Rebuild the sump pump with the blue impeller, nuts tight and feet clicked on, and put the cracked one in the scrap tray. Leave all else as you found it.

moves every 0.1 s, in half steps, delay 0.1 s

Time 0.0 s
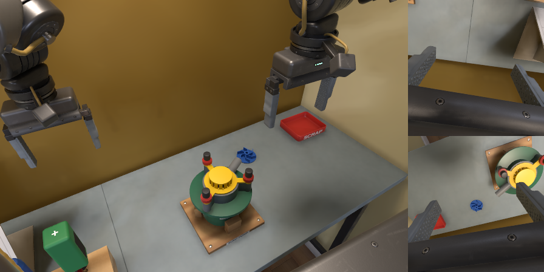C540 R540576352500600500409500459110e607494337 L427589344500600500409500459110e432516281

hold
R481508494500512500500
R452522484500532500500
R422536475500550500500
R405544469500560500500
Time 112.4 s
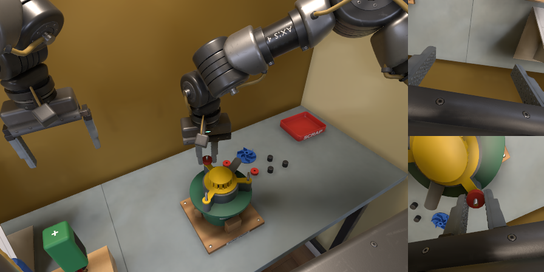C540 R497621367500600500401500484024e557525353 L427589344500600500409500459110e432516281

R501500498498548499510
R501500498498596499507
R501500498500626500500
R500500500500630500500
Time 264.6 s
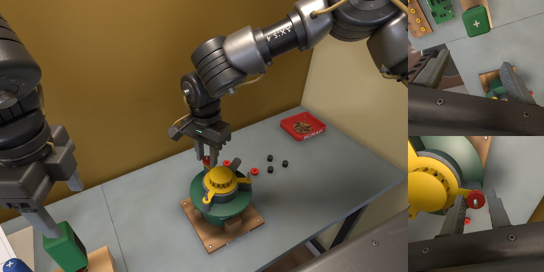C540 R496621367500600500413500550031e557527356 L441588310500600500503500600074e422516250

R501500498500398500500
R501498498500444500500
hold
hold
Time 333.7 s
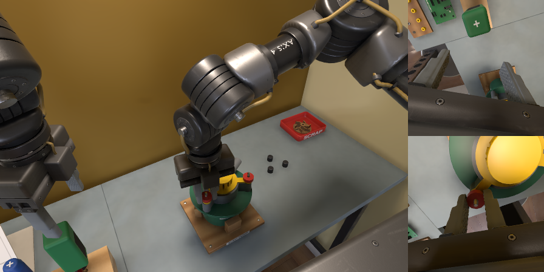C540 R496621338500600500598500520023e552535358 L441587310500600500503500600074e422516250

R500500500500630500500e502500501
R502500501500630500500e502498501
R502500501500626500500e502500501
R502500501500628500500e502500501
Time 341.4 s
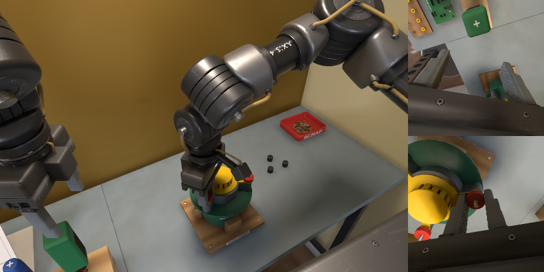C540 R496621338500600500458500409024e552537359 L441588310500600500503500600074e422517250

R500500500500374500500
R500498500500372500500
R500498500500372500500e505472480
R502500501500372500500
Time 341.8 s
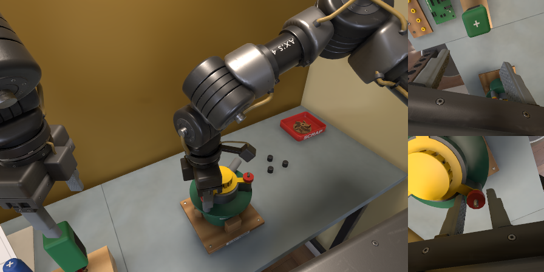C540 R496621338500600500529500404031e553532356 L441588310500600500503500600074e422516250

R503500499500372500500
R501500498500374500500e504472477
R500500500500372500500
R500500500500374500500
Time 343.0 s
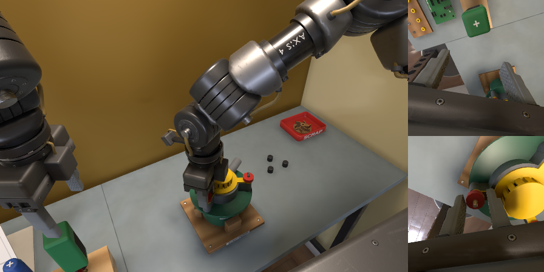C540 R496622338500600500523500597031e553521346 L441588310500600500503500600074e422516250

R502500501500372500500e502502505
R500500500499372502500e502502505
R502500501500372500500e501500503
R500500500500372500500e499498497
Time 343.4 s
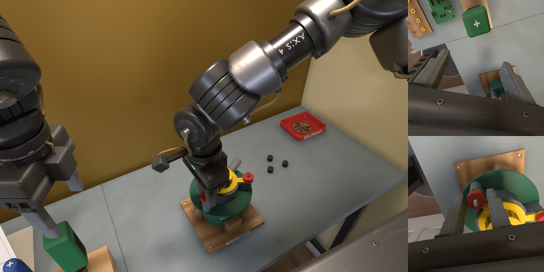C540 R496621338500600500440500580031e554521347 L441587310500600500503500600074e422516250

R501500498500372500500e500500500
R500500500500374500500e501502503
R500500500500372500500e500500500
R500500500500380500500e499502502
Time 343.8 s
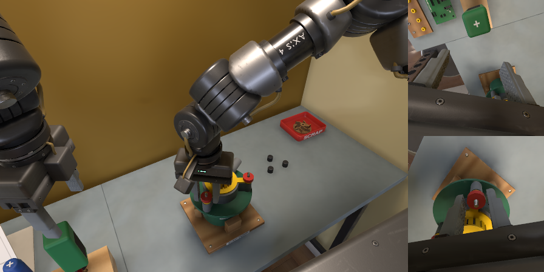C540 R496621338500600500400500507031e554521347 L441588310500600500503500600074e422516250

R502500501500420500500
R500500500500464500500
hold
hold
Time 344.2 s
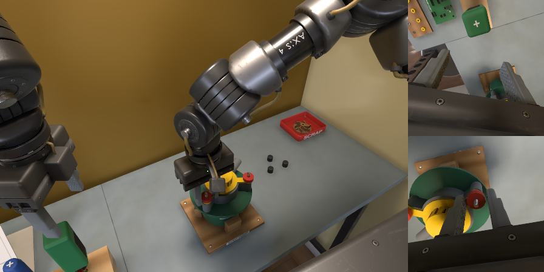C540 R496621338500600500413500451031e554521347 L441588310500600500503500600074e422516250

hold
R501498498500550500469
R501498498500598500500
R500500500500626500500
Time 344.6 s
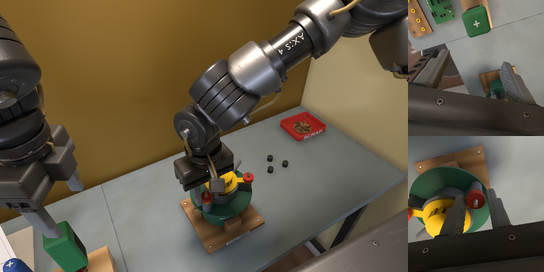C540 R496621338500600500409500459031e553522347 L441588310500600500503500600074e422516250

R499500502500626500500
R501500503500628500500
R502500501500628500500
R502500501500628500500
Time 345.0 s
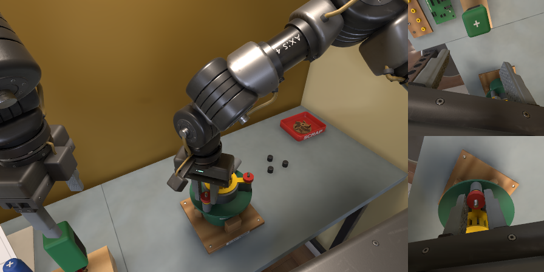C540 R496621338500600500409500542025e553527352 L441588310500600500503500600074e422516250

R502500501500630500500
R502500501500628500500
R502500501500626500500
R502500501500626500500e497522514
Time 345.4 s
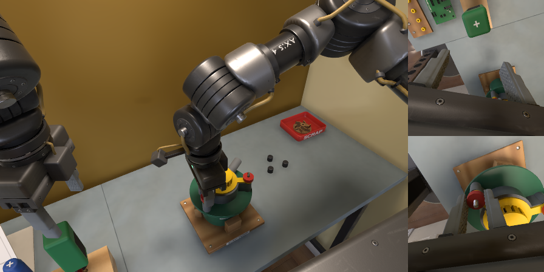C540 R496621338500600500475500597025e553533357 L441588310500600500503500600074e422516250

R503500499500628500500e500506504
R503500499500630500500e499502502
R503500499500630500500e501496498
R503500499500628500500e500502500
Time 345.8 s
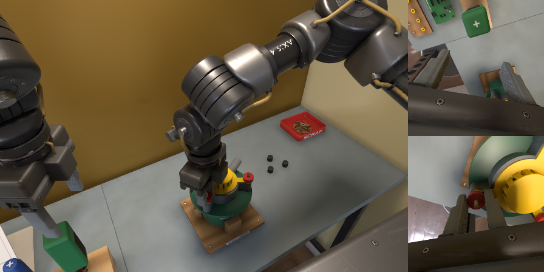C540 R496621338500600500557500582025e552535359 L441588310500600500503500600074e422516250

R503500499500626500500e501498498
R501500498500628500500e499504502
R501500498500628500500e501496498
R501500498500628500500e500502500
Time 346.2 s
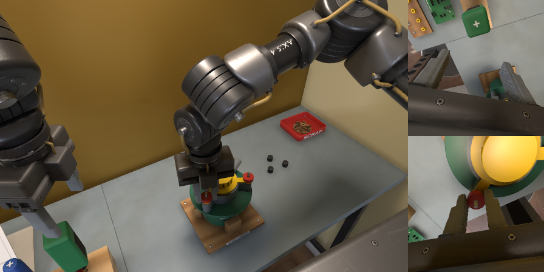C540 R496621338500600500600500509025e552535359 L441588310500600500503500600074e422516250

R501500498500628500500e501496498
R501500498500628500500e501502503
R501500498500628500500e501496498
R500500500500628500500e499504502
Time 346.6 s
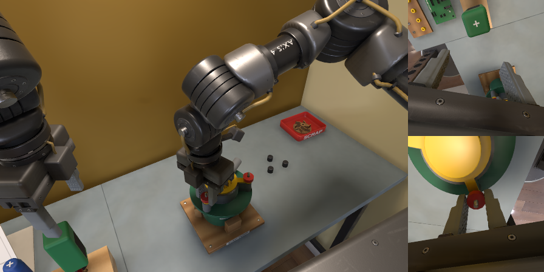C540 R496621338500600500571500430025e552535359 L441587310500600500503500600074e422516250

R500500500500626500500e501498498
R500500500500628500500
R500500500500622500500e498512508
R500500500500580500500
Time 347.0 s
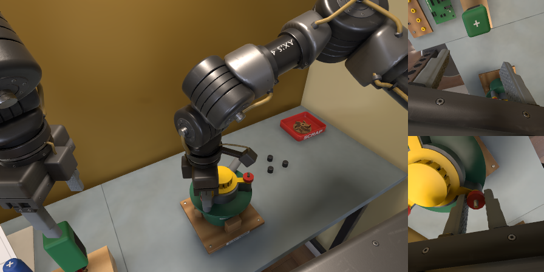C540 R496622338500600500493500400025e552535359 L441588310500600500503500600074e422517250

R500500500500536500500
hold
hold
R500500500500450500510
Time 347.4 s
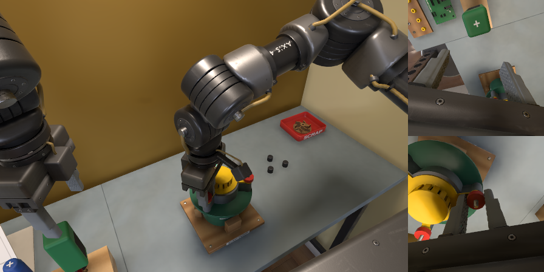C540 R496622338500600500458500409025e552537360 L441588310500600500503500600074e422516250

R500500500500402500506
R500500500500374500500e505472482
R500500500500374500500
R500500500500372500500
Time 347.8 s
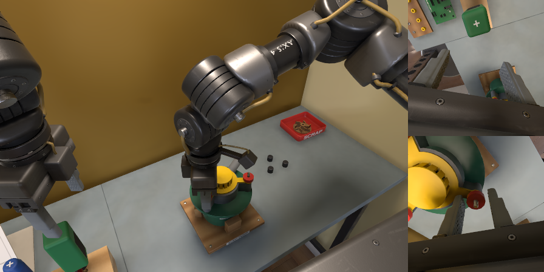C540 R496622338500600500508500400031e552534358 L441588310500600500503500600074e422516250

R500500500500372500500
R500500500500372500500e506470478
R500500500500370500500
R500498500500370500500
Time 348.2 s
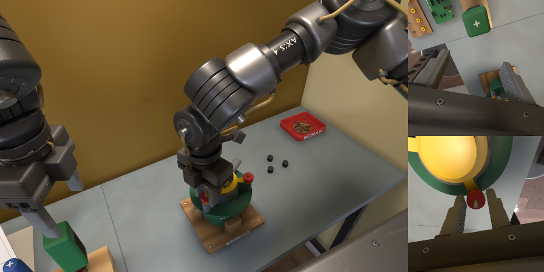C540 R496622338500600500581500442031e553529354 L441588310500600500503500600074e422516250

R500498500500374500500
R502500501499374502500e505472475
R502500501499372502500
R502500501500372500500
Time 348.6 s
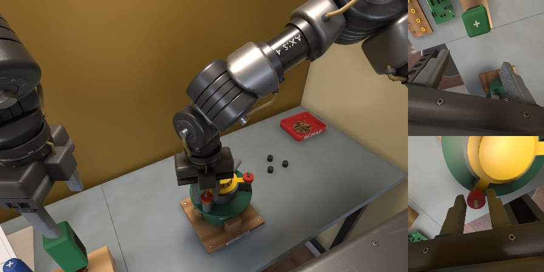C540 R496622338500600500597500525031e553524349 L441588310500600500503500600074e422516250

R501498498502372501500e500490488
R501500498500374500500e500500500
R500500500500374500500e502504505
R499500502500372500500e501502503
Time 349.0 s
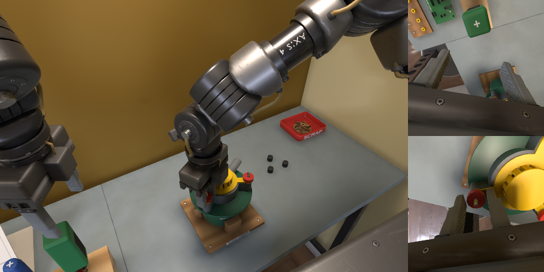C540 R496622338500600500544500590031e554521346 L441588310500600500503500600074e422516250

R500498500500370500500e501502503
R500500500500372500500
R500500500500374500500e500500500
R500500500500372500500e500502504
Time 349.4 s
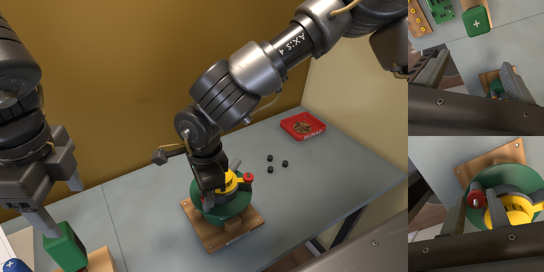C540 R496622338500600500459500591031e553521346 L441588310500600500503500600074e422517250

R500500500500372500500e502502505
R502500501500372500500e501502503
R502500501500372500500
R501500498500372500500e500500500
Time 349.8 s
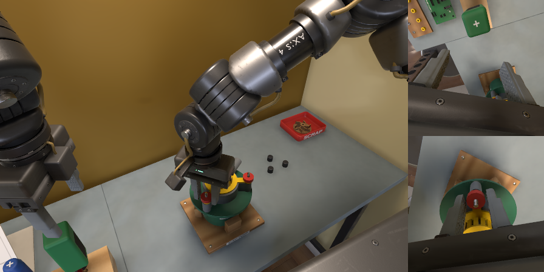C540 R496622338500600500404500528031e554522347 L441588310500600500503500600074e422516250

R501500498500380500500
R500500500500420500500
hold
hold
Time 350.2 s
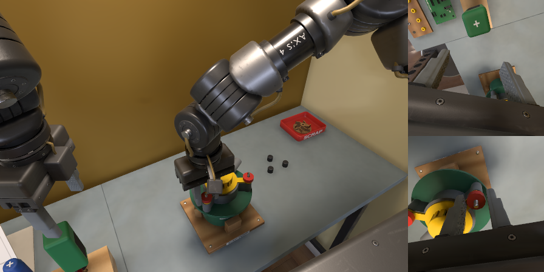C540 R496622338500600500411500454031e554521345 L441588310500600500503500600074e422516250

R500498500500500500500
hold
hold
R501500498500546500469
R501500498500590500500
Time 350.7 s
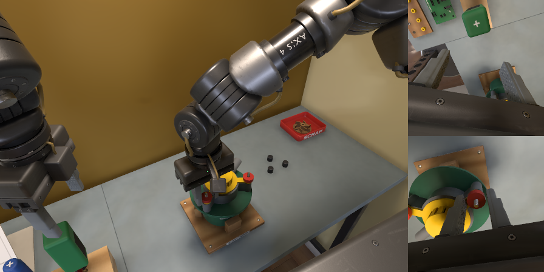C540 R496622338500600500412500452031e554520345 L441588310500600500503500600074e422516250

R500500500500616500500
R501500503500618500500
R502500501500620500500
R502500501500620500500
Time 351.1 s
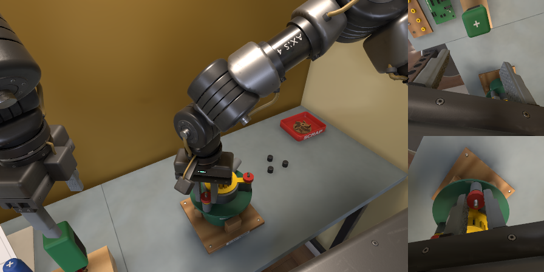C540 R496622338500600500404500526023e553524350 L441588310500600500503500600074e422516250

R502500501500620500500
R502500501500618500500
R502500501500620500500
R502500501500618500500
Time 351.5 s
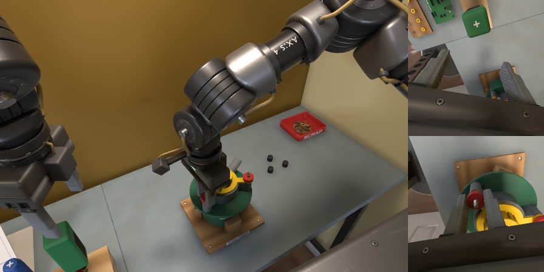C540 R496622338500600500453500588023e553529354 L441588310500600500503500600074e422516250

R502500501500618500500
R503500499500618500500
R503500499500620500500e499518513
R503500499500618500500e501502503
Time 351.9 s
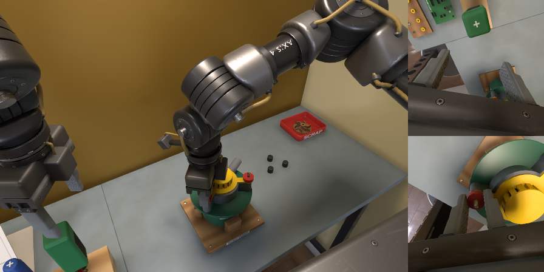C540 R496622338500600500531500595023e552535358 L441588310500600500503500600074e422516250

R503500499500618500500
R503500499500618500500e503496499
R503500499500618500500
R501500498500618500500e502492497
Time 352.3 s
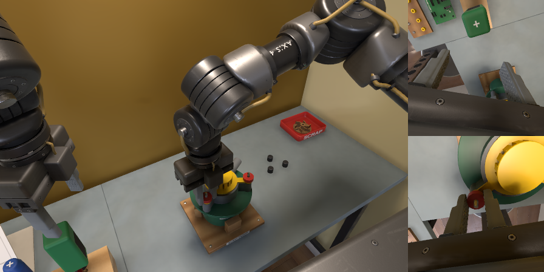C540 R496622338500600500585500552023e552536359 L441588310500600500503500600074e422516250

R501500498500620500500
R501500498500618500500e501496498
R501500498500620500500e502500501
R501500498499618502500e504494497
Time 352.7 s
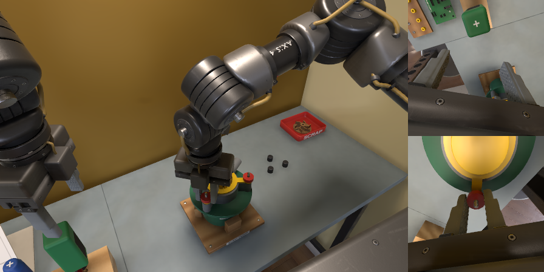C540 R496622338500600500594500465023e552536359 L441588310500600500503500600074e422516250

R501500498499618502500e502500501
R501500498500618500500e501504503
R500500500500620500500e499502502
R500500500500616500500
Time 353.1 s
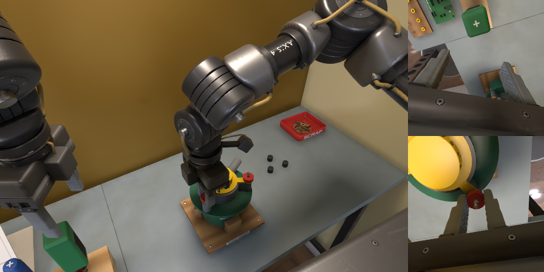C540 R496622338500600500540500408023e552535359 L441588310500600500503500600074e422516250

R500500500500460500500e500500500
hold
hold
hold
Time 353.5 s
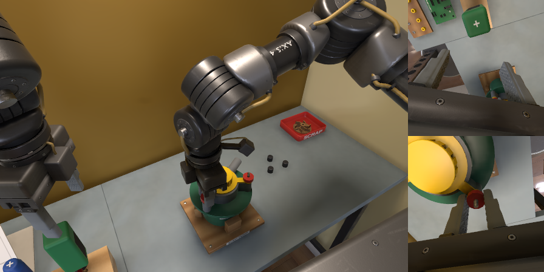C540 R496622338500600500544500410023e552536359 L441588310500600500503500600074e422516250

hold
R502500501500498500513
hold
hold
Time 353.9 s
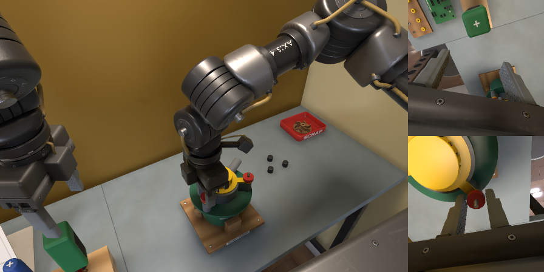C540 R496622338500600500547500412035e552535359 L441588310500600500503500600074e422516250

hold
R501480498
R501446498
R508422509e532436476
R528422527e549432486
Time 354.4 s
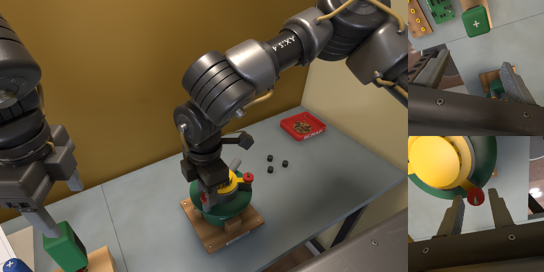C540 R496618338500600500547500412036e553533358 L441588310500600500503500600074e422516250

R550442549e567448512
R569472569e576476540
R580492582
R584500587
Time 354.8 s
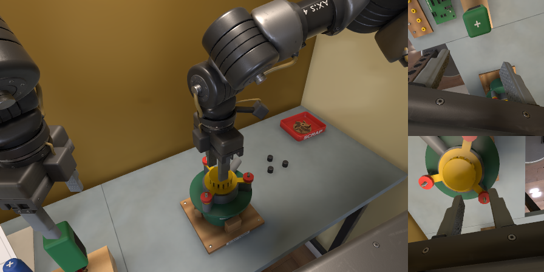C540 R504606346500600500547500412036e565523359 L441587309500600500503500600074e422516250

R582500583
R583500581
R582500583e584498534
R584500584e584498527
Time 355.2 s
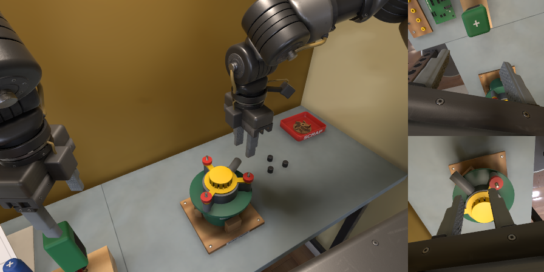C540 R521606363500600500547500412036e582523369 L441588310500600500503500600074e422517250

R584504584e580502525
R582512583e576510524
R576528577
R566552570
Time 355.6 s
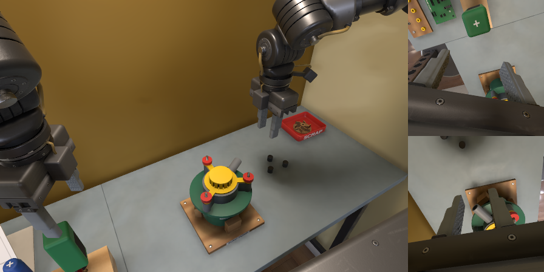C540 R537607379500600500547500412036e599523375 L441587310500600500503500600074e422516250

R552578555
R535598536
R520610521
R508614507
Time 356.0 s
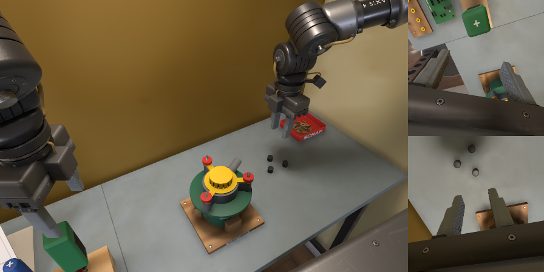C540 R548621391500600500547500412036e607533382 L441587310500600500503500600074e422517250

R502604501
R500588500
R499558502
R500530500
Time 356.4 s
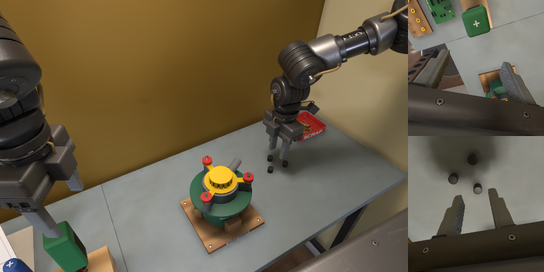C540 R549641392500600500547500412036e605546388 L441588310500600500503500600074e422517250

hold
hold
hold
hold
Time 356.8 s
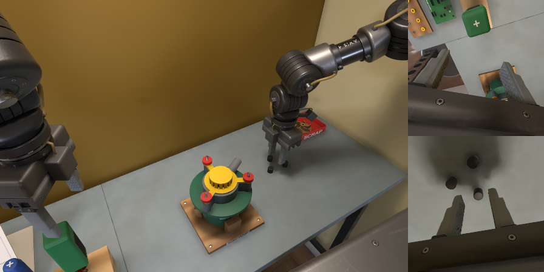C540 R549645392500600500547500412036e605549389 L441588310500600500503500600074e422516250

R500498500
hold
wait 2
R488528493
R478554485
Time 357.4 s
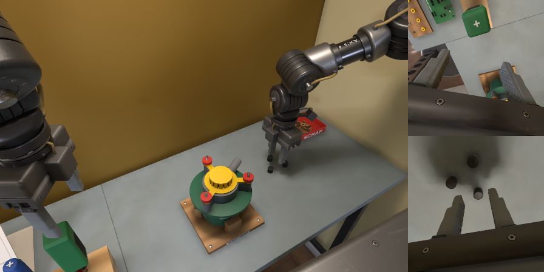C540 R549645392500600500547500412036e605549389 L441588310500600500503500600074e422517250

R480566486
R490554494
R497532498
hold
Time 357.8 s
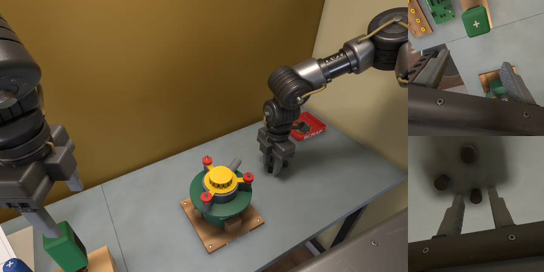C540 R546656390500600500547500412036e600557391 L441588310500600500503500600074e422516250

hold
hold
hold
R500500500500500500464
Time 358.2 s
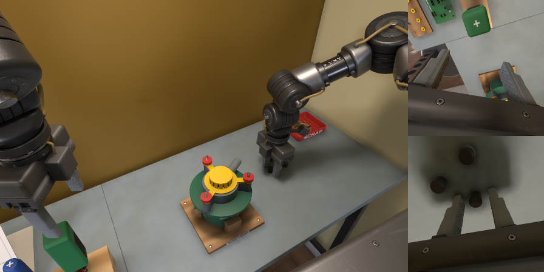C540 R546657389500600500547500412036e599558391 L441588310500600500503500600074e422516250

hold
hold
hold
hold
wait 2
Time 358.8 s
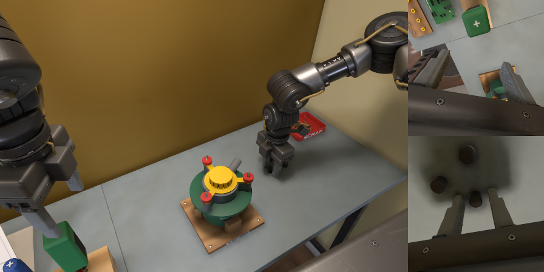C540 R546657389500600500547500412028e599558391 L441588310500600500503500600074e422517250

hold
hold
hold
R500480500
R502448501
